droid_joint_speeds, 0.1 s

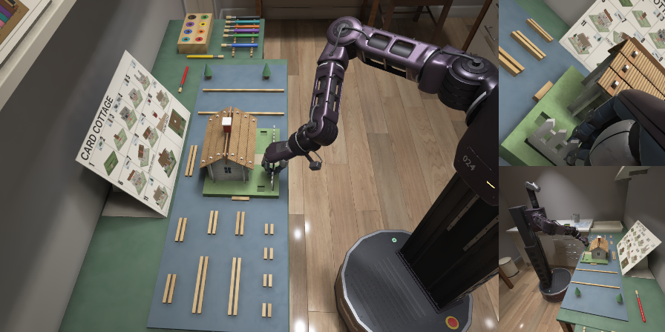R joints 86 70 -114 123 25 -69 100, 467 -302 62, 11 -5 -99, 90 -43 13, 0, tips 13 35 104, 19 45 105, 5 45 105, -9 36 47, -18 35 43. Torso joints 694. Base. Camera 709 240 877, -18 -58 -80, -93 36 -5

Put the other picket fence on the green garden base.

[-0.06, 0.00, -0.02, -0.03, -0.07, 0.05, 0.03, 1.00, 0.000, 0.000, 0.000, 0.000, 0.000, 0.000, 0.000, 0.000, 0.000, 0.000, 0.000, 0.000, 0.000, 0.000, 0.000, 0.000, 0.000, 0.000, 0.00]
